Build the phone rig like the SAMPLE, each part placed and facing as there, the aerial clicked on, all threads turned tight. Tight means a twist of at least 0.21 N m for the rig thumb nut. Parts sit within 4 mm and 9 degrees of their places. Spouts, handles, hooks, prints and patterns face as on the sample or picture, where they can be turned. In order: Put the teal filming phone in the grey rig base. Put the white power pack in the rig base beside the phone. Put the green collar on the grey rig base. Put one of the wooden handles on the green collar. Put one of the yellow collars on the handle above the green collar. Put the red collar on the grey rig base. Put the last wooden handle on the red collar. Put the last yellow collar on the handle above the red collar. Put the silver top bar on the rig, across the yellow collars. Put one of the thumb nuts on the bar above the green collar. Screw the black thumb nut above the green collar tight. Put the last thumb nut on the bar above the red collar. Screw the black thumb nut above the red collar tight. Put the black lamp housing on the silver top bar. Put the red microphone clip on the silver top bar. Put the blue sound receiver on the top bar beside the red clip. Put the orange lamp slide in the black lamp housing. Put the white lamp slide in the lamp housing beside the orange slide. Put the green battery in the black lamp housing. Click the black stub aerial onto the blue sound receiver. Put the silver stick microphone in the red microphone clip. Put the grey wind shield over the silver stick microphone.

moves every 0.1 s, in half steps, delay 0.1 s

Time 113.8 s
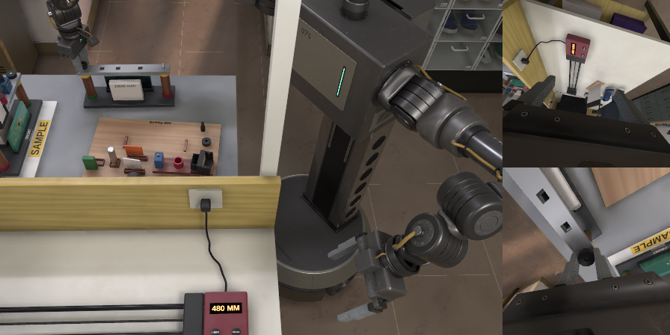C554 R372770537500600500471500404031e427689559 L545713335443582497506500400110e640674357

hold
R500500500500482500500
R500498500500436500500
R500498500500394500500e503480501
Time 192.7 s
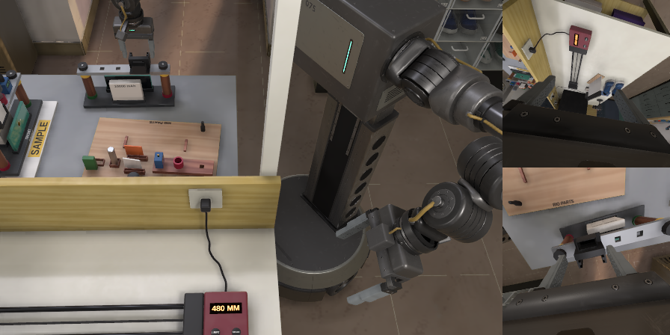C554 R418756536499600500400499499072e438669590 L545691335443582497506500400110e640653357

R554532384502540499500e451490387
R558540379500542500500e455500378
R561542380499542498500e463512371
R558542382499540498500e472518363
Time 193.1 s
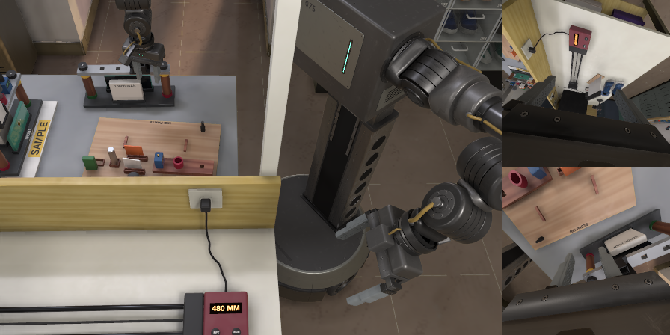C554 R429762513499600501403499525046e429667568 L544691335443582497506500400110e640653357

R556542383498540501500
R558546382498542501500
R558548382498542501500
R554554387499538498500
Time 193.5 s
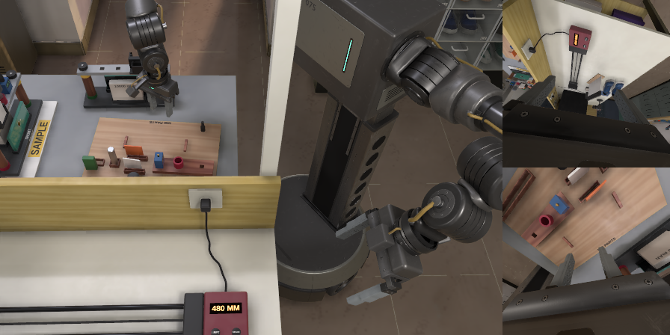C554 R440771490499600501414499551046e425672540 L544691335443582497506500400110e640652357

R548564397499536498500e521554383
R537566422498528501500e521548411
R522558454498516501500
R509540480498508501500
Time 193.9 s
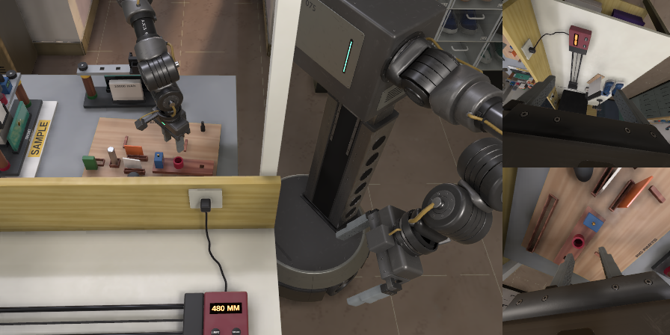C554 R450783469500600501429500571046e428683516 L545692335443582497506500400110e640653357

R501518495
hold
hold
R501500502
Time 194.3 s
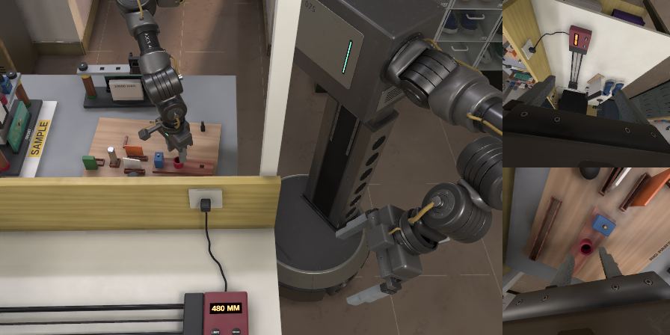C554 R452788466500600500432500573046e429687513 L544691335443582497506500400110e640653357

R500504500
R500528500
R500550500
R501556502
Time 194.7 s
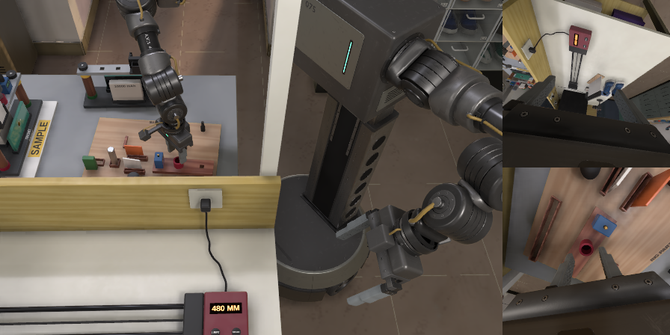C554 R452790466500600500432500573046e430688512 L545691335443582497506500400110e640653357

R500544500500500500476
R500524500
hold
R500500500
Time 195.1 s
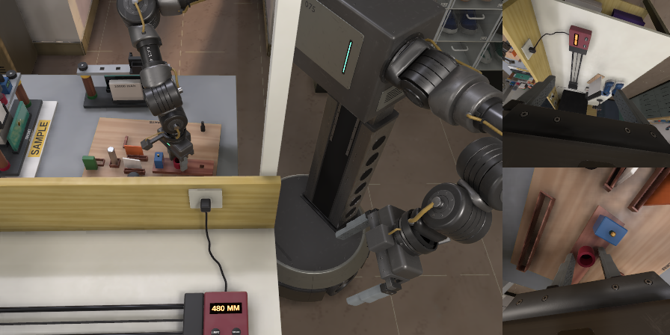C554 R452799466500600500432500573036e431695511 L544691335443582497506500400110e640653357

hold
hold
R500496500
R500478500500500500490
R497456502
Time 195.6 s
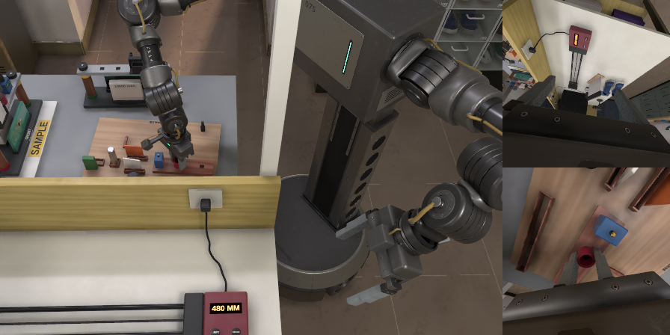C554 R452799466500600500432500573029e431695512 L544691335443582497506500400110e640653357

R477430516
R454412532500498500500
R426414556e475426580
R407430574500496500500e479436598
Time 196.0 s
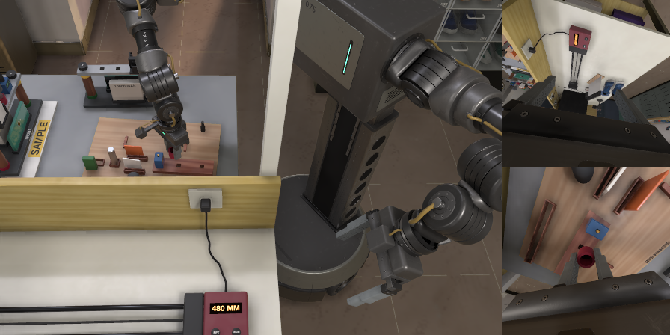C554 R447786469500600500431500573029e428686517 L545692335443582497506500400110e640653357

R399448588502496499500e483450608
R400458597502496499500e491464610
R404462601500496500500e498470610
R411466609500496500500e505474606
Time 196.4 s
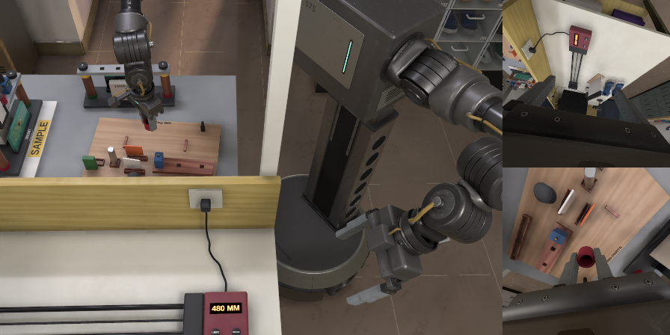C554 R428774486500600500430500571029e425675538 L544691335443582497506500400110e640653357

R419466614500496500500
R424464619500494500500
R432468624
R439470625501496502500
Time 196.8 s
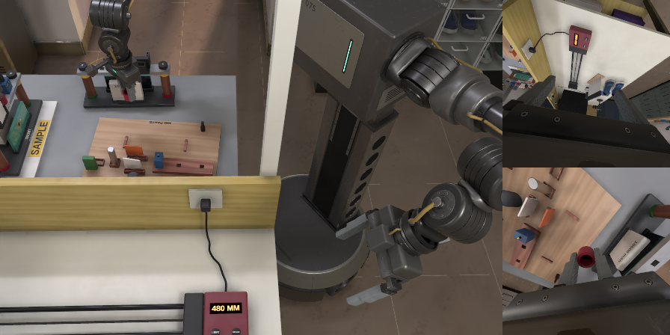C554 R411767509500600499427501568029e427670561 L544691335443582497506500400110e640653357

R451480620501496502500
R461490610
R474506578502498499500
R486516543
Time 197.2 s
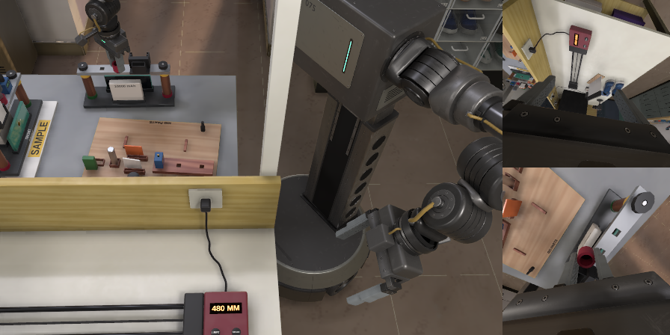C554 R401763533500600499425501567029e433670579 L544691335443582497506500400110e640653357

R494516517
R498508504501500502500
hold
hold
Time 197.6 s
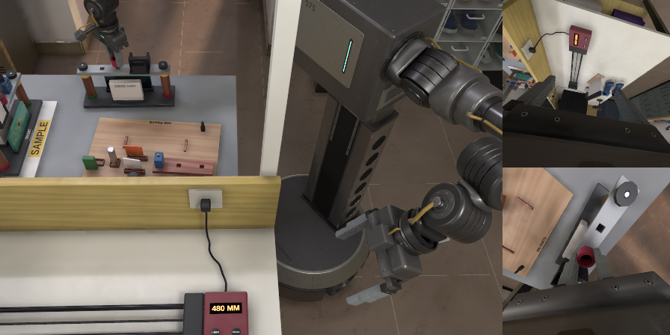C554 R398765539500600500425500566029e434671582 L544691335443582497506500400110e640653357

hold
R500500500
R499502498498502501500
R499506498
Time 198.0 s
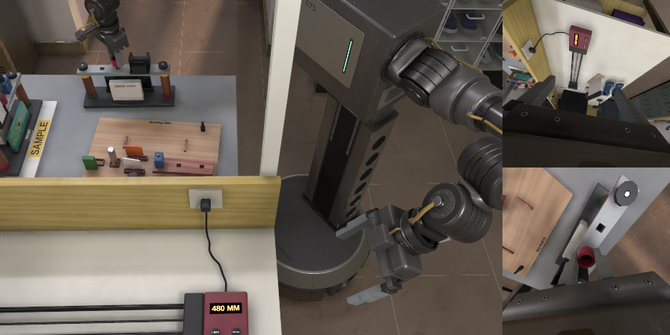C554 R399765539500600500425500566029e434671582 L544691335443582497506500400110e640653357

R500510500e500500500
R501510502
R500510500
R500510500
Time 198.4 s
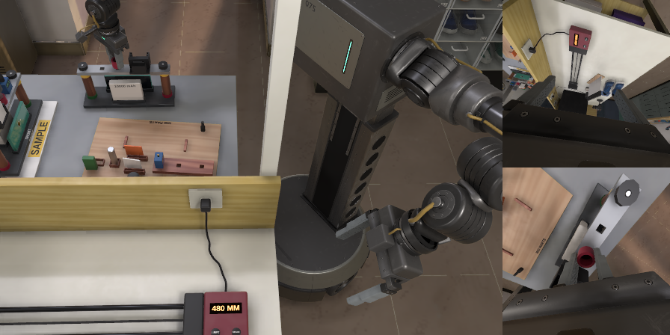C554 R399767539500600499426500567029e434672582 L545691335443582497506500400110e640653357

R500514500e498512497
R500514500e499516498
R500514500
R500510500
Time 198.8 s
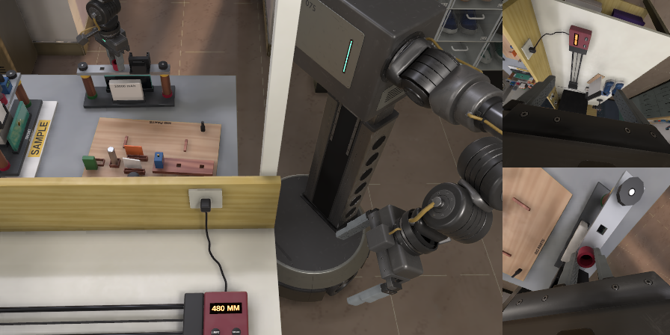C554 R399769539499600500426500567029e434673582 L544691335443582497506500400110e640652357

R500500500
hold
hold
hold
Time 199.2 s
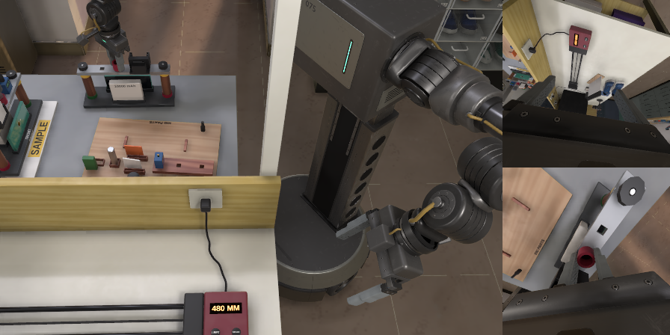C554 R399770539499600499426500567029e434674582 L544691335443582497506500400110e640653357

hold
hold
R500500500500500500512
hold
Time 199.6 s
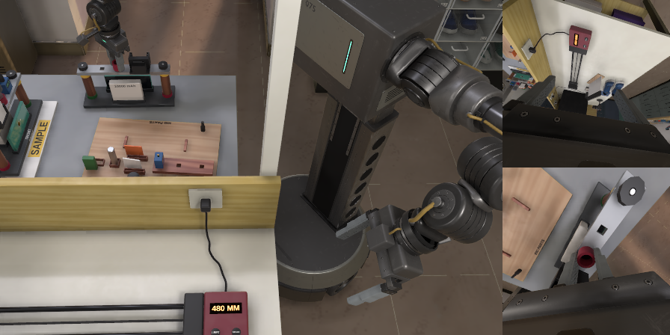C554 R399770539499600499426500567029e434674582 L545691335443582497506500400110e640653357

hold
hold
R500488500
R500466500
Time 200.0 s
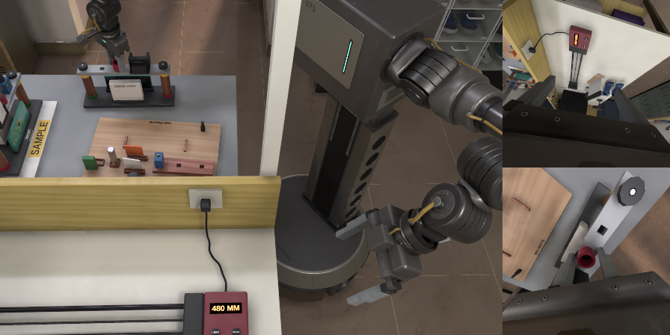C554 R399770539499600499426500567041e434674582 L544691335443582497506500400110e640653357

R503452493500506500500
R512454481500520500500
R522468459500538500500
R533484438500556500500
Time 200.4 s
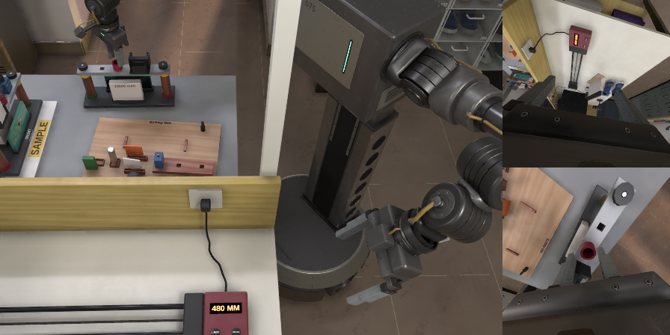C554 R399762537499600499430500571041e434671583 L544691335443582497506500400110e640653357

R541500424502570499500
R544510418502578499500e477500442
R546516417499580498500e479498441
R545518415499582498500e479506433
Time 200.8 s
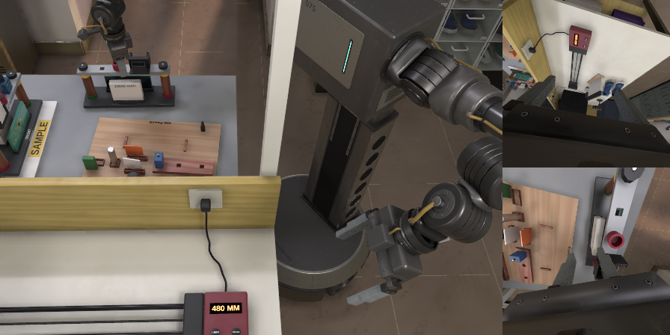C554 R407761523499600500467499595041e431671575 L544691335443582497506500400110e640653357

R546520417500580500500e480516431
R546520417500580500500e482516427
R544522418500580500500
R544522418499580498500
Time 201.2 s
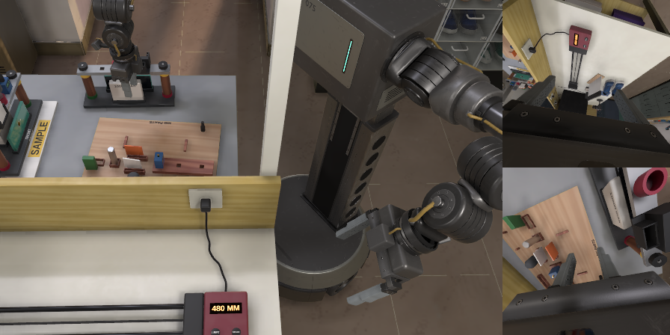C554 R416765506499600501523500597041e427673561 L544691335443582497506500400110e640652357

R546520417497580499500
R546520417498580501500e497520420
R544522418500580500500e498506410 Le500500500
R546526417500582500500e500508407
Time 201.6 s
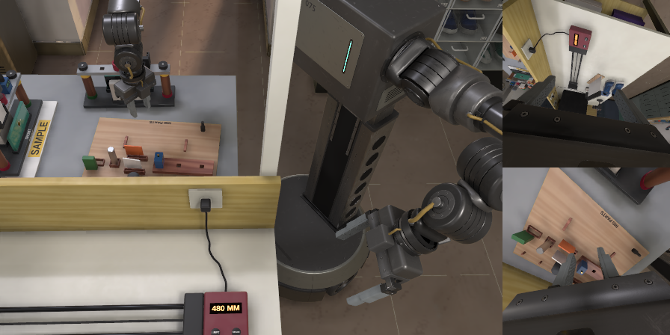C554 R425769489500600500571500571041e425677545 L544691335443582497506500400110e640653357

R544530418500580500500e508520412
R543538423499574498500e510534419
R534542436497564499500e512540437
R524544458498544501500
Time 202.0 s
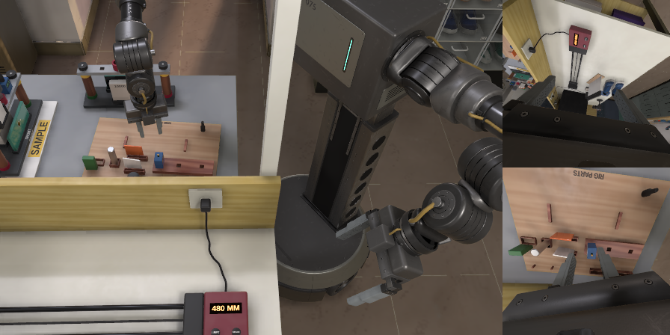C554 R434775472500600500597500523041e426681527 L544691335443582497506500400110e640652357

R512532477500524500500
R505518492500510500500
R502506499
hold
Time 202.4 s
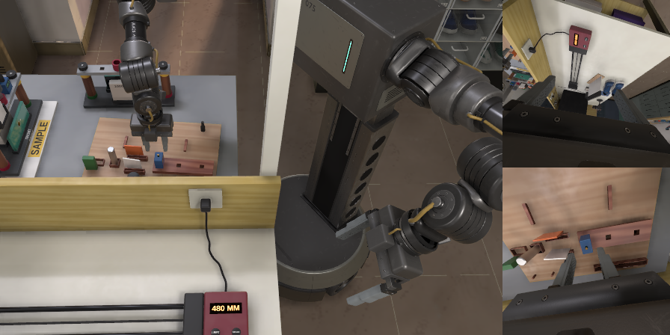C554 R437782466500600500600500502041e428687520 L544691335443582497506500400110e640653357

hold
R500520500
R500542500
R500556500
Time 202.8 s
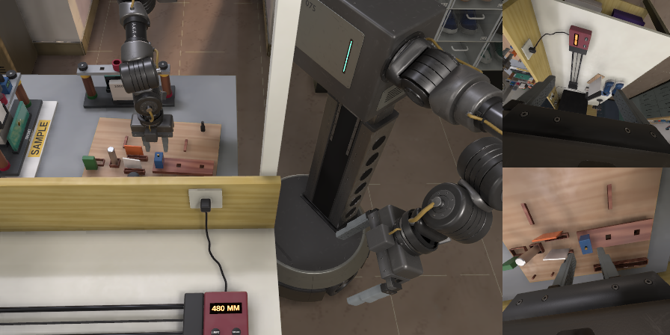C554 R437783466500600500600500502041e428688520 L545691335443582497506500400110e640653357

R499554498
R500544500
R500532500498500501477
R499518503
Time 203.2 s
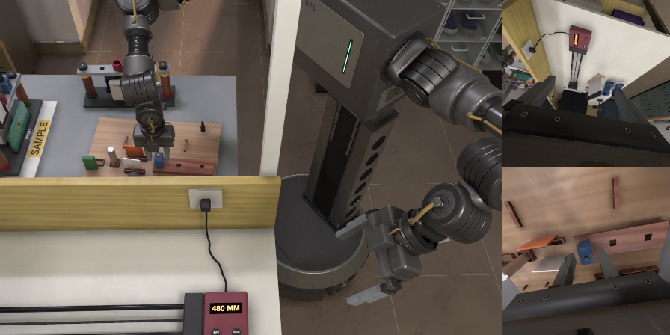C554 R437794466500600500600500502041e429695518 L544691335443582497506500400110e640653357

R501506502500500500500
R500500500
R500500500
hold
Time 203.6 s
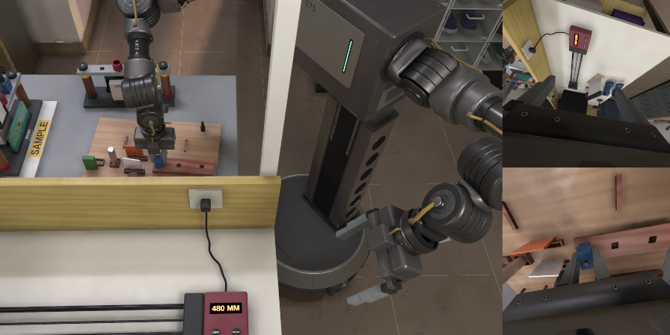C554 R437796466500600500600500502023e429696518 L544691335443582497506500400110e640653357

R500496500
R500480500500500500490
R498456504500498500500
R484432524500486500500e484444533
R467416546500470500500
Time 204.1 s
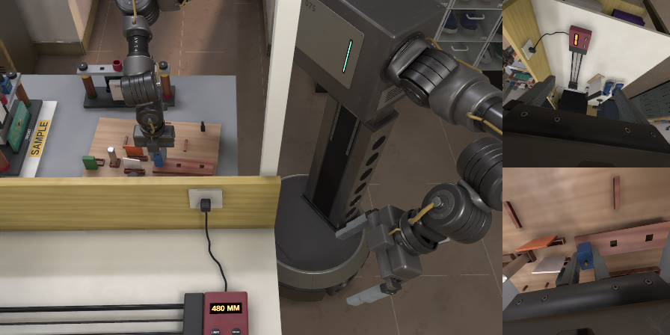C554 R437792467500600500600500502023e429694519 L544691335443582497506500400110e640653357

R446416574500452500500
R433428595500440500500
R423440609500432500500
R419448611502428499500e499452608
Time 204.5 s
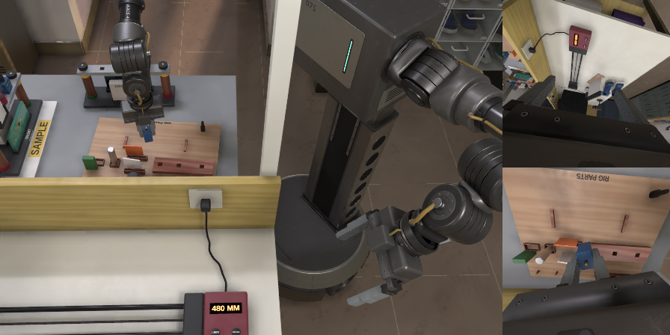C554 R428776480500600500595501531023e425681535 L545692335443582497506500400110e640652357

R418454612502426499500e506454604
R419456611500426500500e512458595
R421454610501426502500
R420456613501426502500
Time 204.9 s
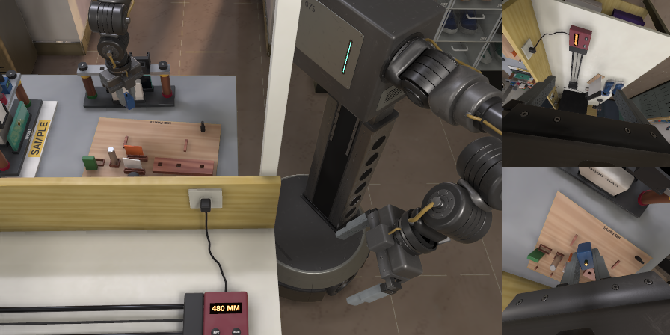C554 R411766502500600499568500574023e426672556 L544691335443582497506500400110e640653357

R419460614501426502500
R418466612500426500500
R427484600500432500500
R437502586501442502500
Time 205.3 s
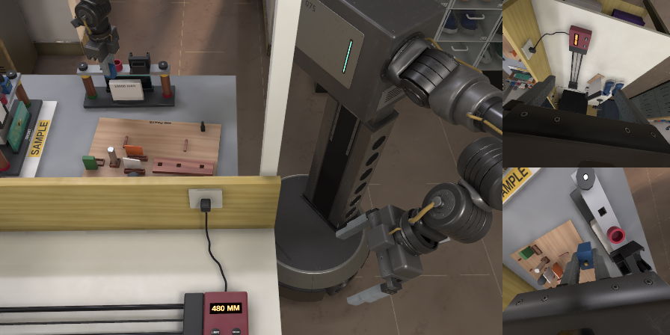C554 R395758525500600499523501597023e430667571 L545691335443582497506500400110e640653357

R458520555501462502500
R480530526501480502500
R495524508
hold
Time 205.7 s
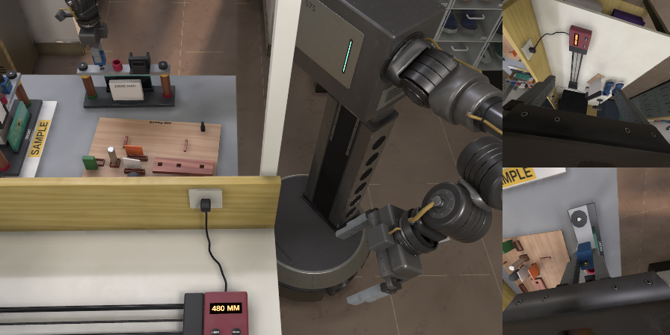C554 R386761538500600499494501600023e431669573 L544691335443582497506500400110e640653357

hold
hold
hold
R499500498
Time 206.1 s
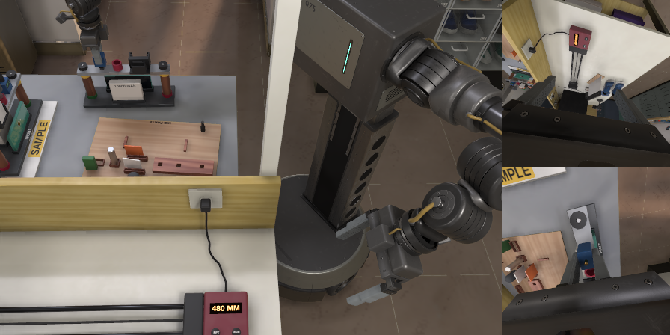C554 R386762538500600500493500600023e431669573 L545691335443582497506500400110e640653357

R499502498
R502506499502500499500
R502508499
R500510500
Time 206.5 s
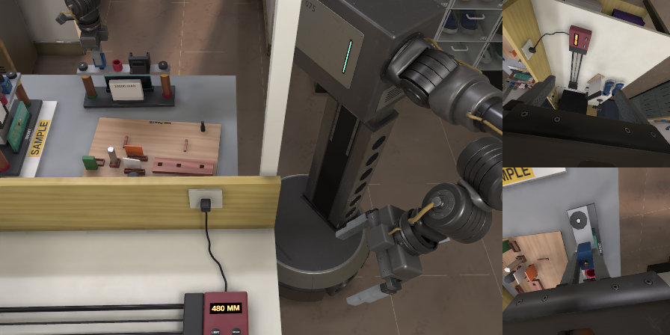C554 R386763538500600500493500600023e430670573 L544691335443582497506500400110e640653357

R500512500
R501512502
R501512502
R500514500
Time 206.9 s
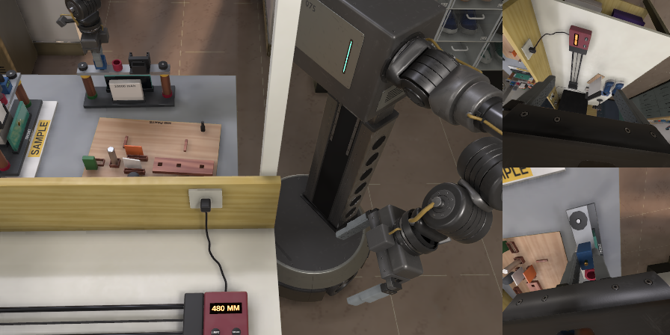C554 R386765538500600500493500600023e430670572 L545691335443582497506500400110e640653357

R500518500
R500516500
hold
hold
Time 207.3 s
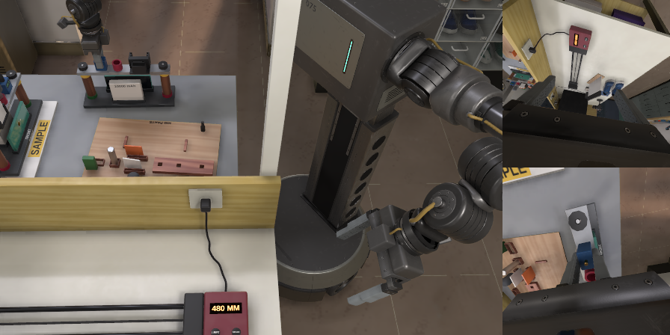C554 R386766538500600501493499600023e430671572 L545691335443582497506500400110e640653357

hold
R500506500
R500502500499500498511
hold
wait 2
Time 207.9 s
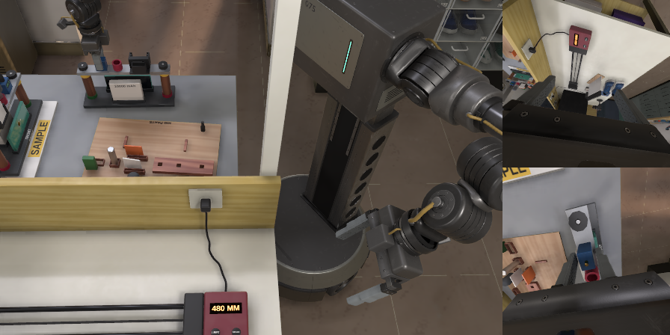C554 R386767538501600500493500600034e430672572 L544691335443582497506500400110e640653357

R501494502
R501474502
R501452497500502500500
R506440487500510500500
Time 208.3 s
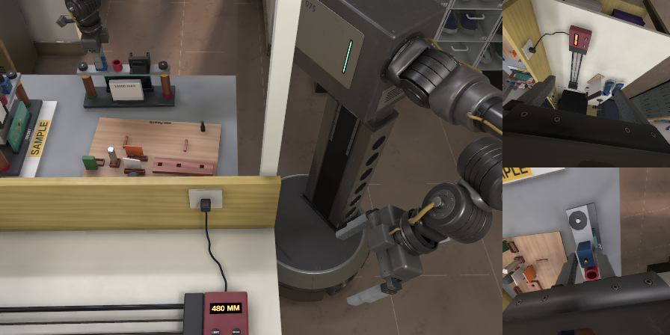C554 R386763538501600500493500600034e430671572 L544691335443582497506500400110e640653357

R515444470500522500535
R529468443500544500500
R539492421500562500500
R547516407500572500500
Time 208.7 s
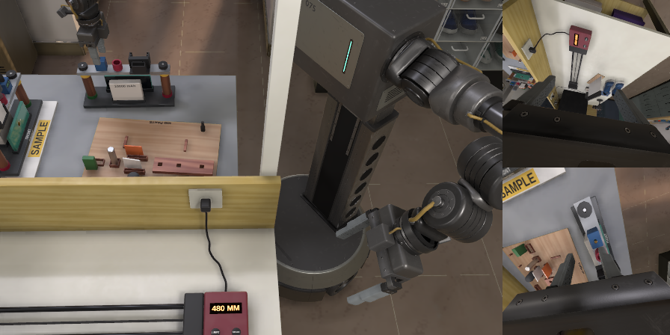C554 R390755530500600500515500599053e430667572 L545691335443582497506500400110e640653357

R548528401500576500500
R550536400500578500500
R550540400500578500500e484522426
R550542400499578498500e486516422
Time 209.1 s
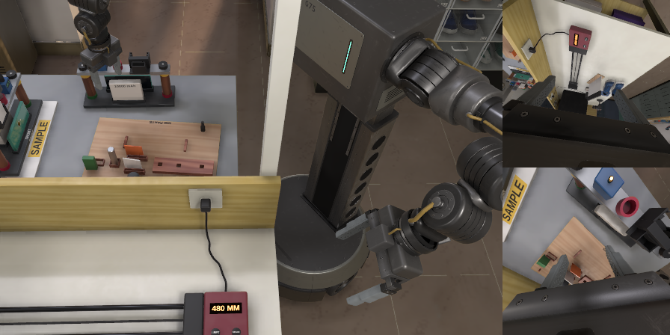C554 R400760510500600500563500578069e427670562 L544691335443582497506500400110e640653357

R548542401499578498500e489514416
R550546400500580500500
R549552403500578500500
R545560411500570500500
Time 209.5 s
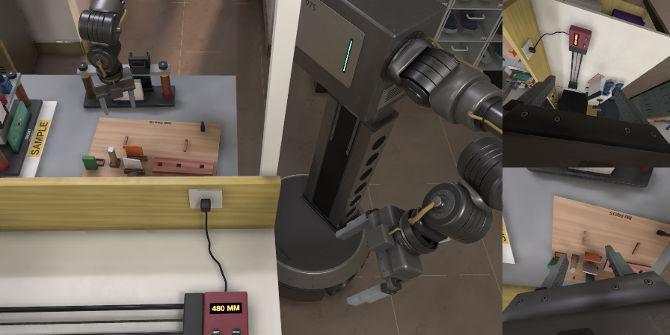C554 R410769490500600500594500533069e425674545 L544691335443582497506500400110e640652357

R538564424498560501500
R526560450498542501500
R512548474500522500500
R504528491500510500500
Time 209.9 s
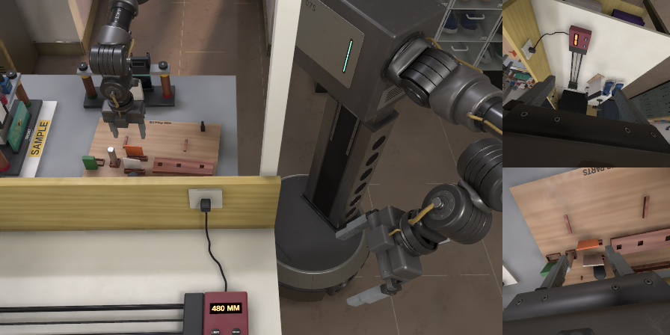C554 R416782476500600500600500497069e425685531 L544692335443582497506500400110e640652357

hold
hold
hold
hold
R502524499500498500500
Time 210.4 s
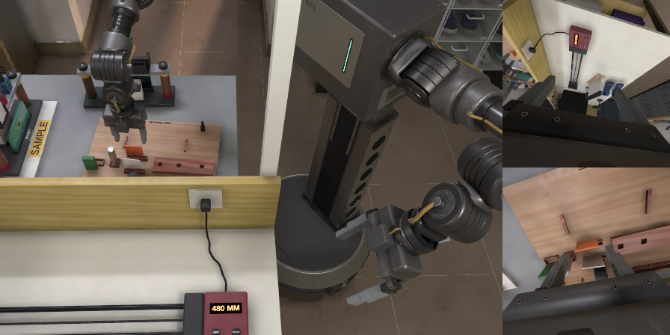C554 R417784476500600500600500495069e426688529 L544691335443582497506500400110e640652357

R502546499
R503552501
R499538498498500501497
R500522500
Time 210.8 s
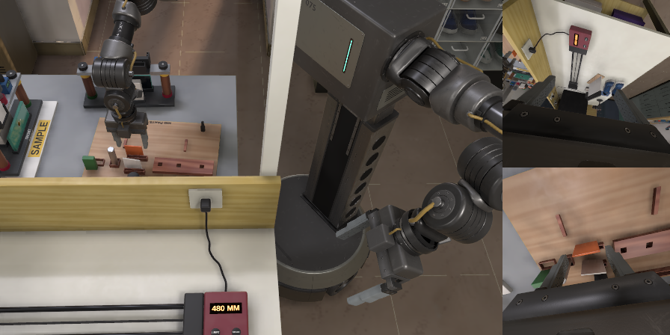C554 R417791475500600501600500495069e427692527 L544691335443582497506500400110e640652357

R500508500500500500497
R501500502500500500497
R500498500500500500497
R500500500500500500497
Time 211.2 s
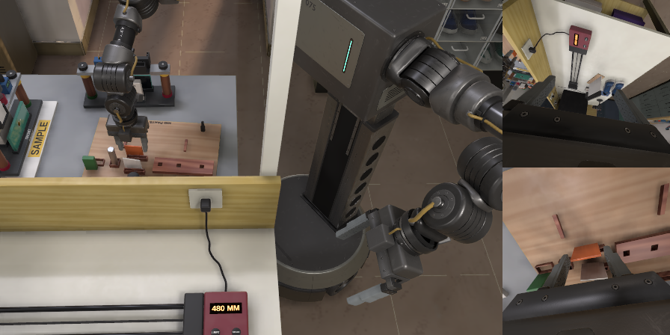C554 R417794475500600500600500496063e427694527 L545691335443582497506500400110e640652357

R500500500500500500497
R500500500500500500497
R500500500500500500497
R500500500500500500497
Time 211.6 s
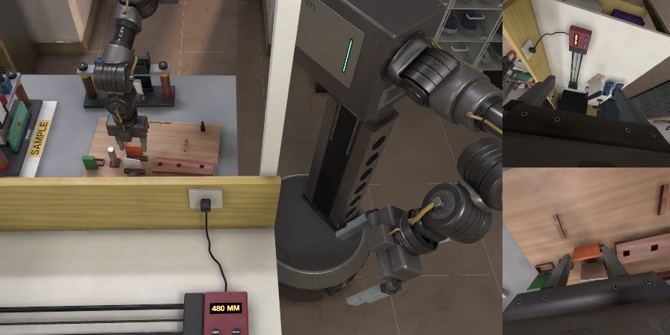C554 R417794475500600500600500495057e427694527 L544691335443582497506500400110e640652357

R500500500500500500497
R498500501500500500497
R498500501500500500497
R501500502500500500497
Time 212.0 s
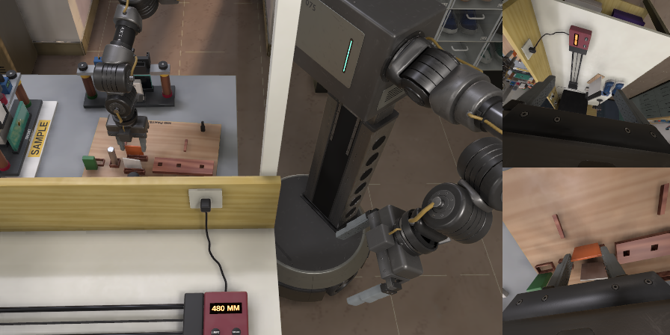C554 R417794475500600500600500496053e427694527 L544691335443582497506500400110e640652357

R501496502500500500497
R500480500500500500497e497480502
R499458503500500500497
R499430526500498500497
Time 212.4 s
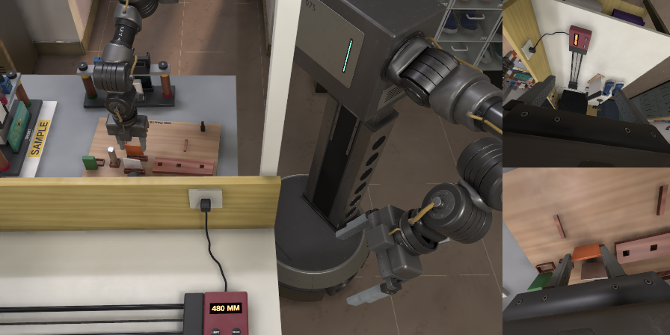C554 R417793475500600500600500496053e427693527 L544691335443582497506500400110e640652357

R499410554499498498497
R499402584499496498497
R500408605500494500497e497436611 Le500500500
R498416618500494500497e507426617
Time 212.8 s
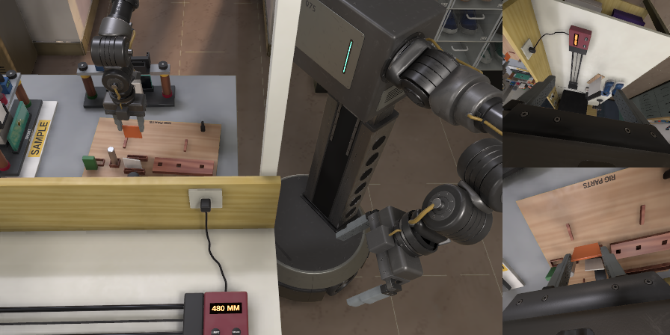C554 R417776485500600500600500497053e425682540 L544692335443582497506500400110e640652357

R498420622502494499497e517430618
R498424622502494499497e527438619
R499426624502494499497e536456618
R499428627502496499497e545458618
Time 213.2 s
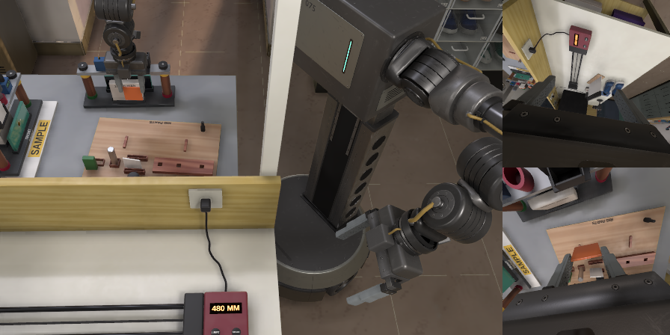C554 R416760508499600500600501501053e428669564 L545692335443582497506500400110e640653357

R499438627502496499497e551476616
R498454618500494500497e553498608
R499474603501494497497
R498502571502496499497
